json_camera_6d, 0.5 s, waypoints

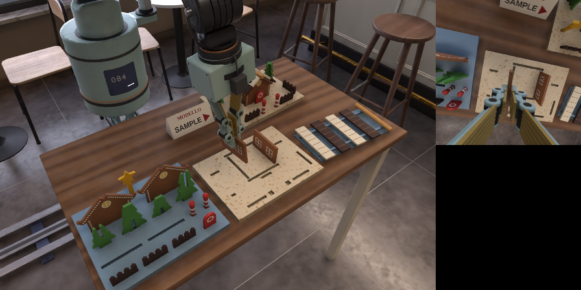R 36 -20 842, 13 70 70, 77 -52 37, 5. Base. Camera 723, -1 -71 -70
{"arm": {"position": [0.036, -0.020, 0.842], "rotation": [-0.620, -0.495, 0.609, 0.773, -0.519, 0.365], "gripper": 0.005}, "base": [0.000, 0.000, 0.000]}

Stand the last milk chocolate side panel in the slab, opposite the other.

{"arm": {"position": [0.049, 0.012, 0.891], "rotation": [-0.568, -0.516, 0.641, 0.809, -0.493, 0.320], "gripper": 0.000}, "base": [0.000, 0.001, 0.000]}
